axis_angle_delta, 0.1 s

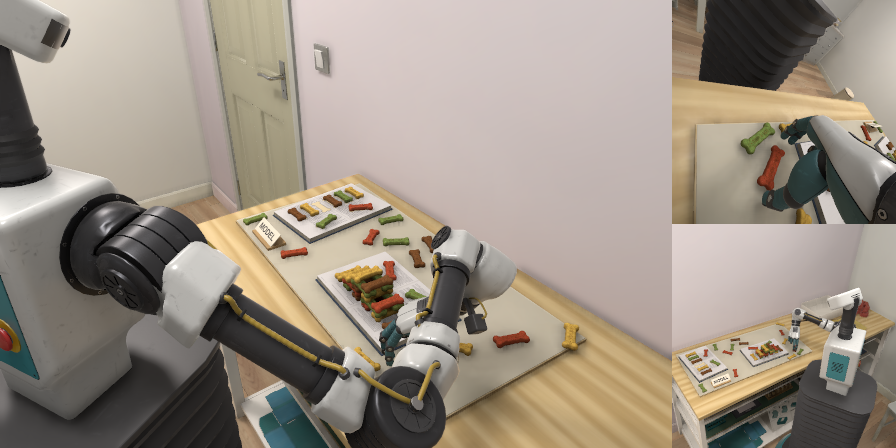R 349 -395 46, 0 0 -100, -29 96 0, 79, tips 15 0 124, 24 94 125, 7 93 125, -10 40 66, -22 39 60. Base. Camera -301 -613 734, 75 43 -51, 47 -88 -5

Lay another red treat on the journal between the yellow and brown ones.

position: 0.0 0.0 -2.0; rotation: -0.92 -0.34 0.21 0.2; gripper: 7.9; thumb: 0.0 0.0 0.0; index: 0.0 0.0 0.0; middle: 0.0 0.0 0.0; ring: 0.0 0.0 0.0; little: 0.0 0.0 -0.1
base: 0.0 0.0 0.0
